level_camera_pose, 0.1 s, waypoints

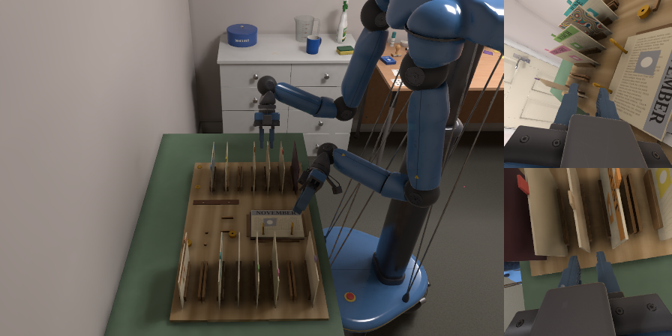R 56 873 1248, 0 85 -53, -100 -1 -1, 26. L 151 867 902, -48 33 -81, -21 86 47, 30. Base. Camera 973, 0 62 79, 100 0 0
R514718562500585447400499499026 L538717475452533419479586547030 B500500500

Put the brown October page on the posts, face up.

R514718562499585447400499500026 L517712468468544416447565555030
